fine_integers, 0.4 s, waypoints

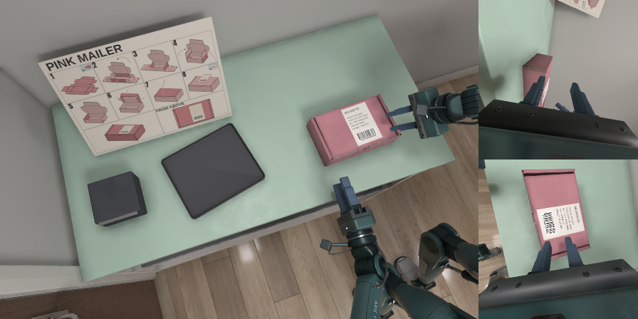R 568 46 125, 38 30 -87, 92 -18 34, 27. L 499 258 100, 95 -29 -5, 4 -4 100, 50. Base. Camera 460 585 958, 26 -15 -95, -51 -86 0
56792,4638,12484,22648,19895,7891,2736,49902,25795,10031,13932,9990,9872,5016,0,0,0

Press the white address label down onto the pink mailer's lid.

55580,-1419,16429,22661,19913,7876,6036,48962,26517,10353,13916,9983,9875,5016,4,-1,0
